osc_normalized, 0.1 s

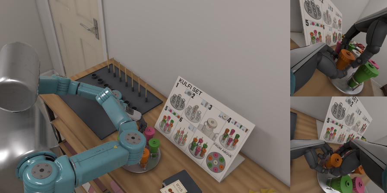R 478 27 114, 0 0 -100, 85 -53 0, 55, tips 14 11 124, 22 81 125, 4 82 125. L 481 30 66, -46 -82 -34, -87 49 0, 29, tips 15 -16 124, 16 -77 126, 7 -43 69. Base. Camera 99 -749 1083, 37 65 -67, 87 -49 1

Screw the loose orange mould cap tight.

[0.002, 0.000, 0.015, 0.000, 0.000, 0.000, -0.19, 0.000, 0.000, 0.000, 0.000, 0.000, 0.000, 0.000, 0.000, 0.000, 0.004, 0.012, 0.003, 0.000, 0.000, 0.000, 0.40, 0.000, 0.000, 0.000, 0.000, 0.000, 0.000, -0.003, 0.005, 0.007, 0.000, 0.000, 0.000]
